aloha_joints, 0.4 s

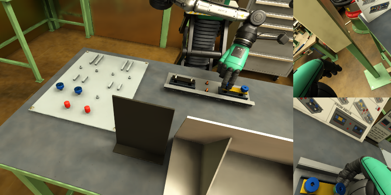R joints 74 15 -90 91 34 -95 106, 506 6 42, 0 1 -100, 87 -49 0, 18, tips 16 30 124, 23 62 125, 5 63 124, -10 43 56, -22 42 51. L joints -4 46 51 123 63 -102 -4, 352 481 230, 0 0 -100, -100 0 0, 96, tips 15 12 123, 21 -106 124, 4 -106 125, -13 -107 122, -28 -104 102. Torso joints 283. Base. Camera 1056 -263 457, -72 -3 -69, -10 99 6
[-0.066, 0.795, 0.888, 2.139, 1.098, -1.781, -0.074, 1.00, 0.015, 0.012, 0.123, 0.021, -0.106, 0.124, 0.004, -0.106, 0.125, -0.013, -0.107, 0.122, -0.028, -0.104, 0.102, 1.294, 0.266, -1.566, 1.592, 0.600, -1.664, 1.858, 0.19, 0.016, 0.030, 0.124, 0.023, 0.062, 0.125, 0.005, 0.063, 0.124, -0.010, 0.043, 0.056, -0.022, 0.042, 0.051, 0.283, 0.000, 0.000, 0.000]

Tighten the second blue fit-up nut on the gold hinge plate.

[-0.067, 0.793, 0.888, 2.139, 1.097, -1.780, -0.075, 1.00, 0.015, 0.012, 0.123, 0.021, -0.106, 0.124, 0.004, -0.106, 0.125, -0.013, -0.107, 0.122, -0.028, -0.104, 0.102, 1.246, 0.097, -1.481, 1.365, 0.623, -1.902, 2.113, 0.03, 0.018, 0.042, 0.120, 0.022, 0.057, 0.123, 0.005, 0.058, 0.122, -0.010, 0.042, 0.056, -0.022, 0.042, 0.051, 0.284, 0.000, 0.000, 0.000]
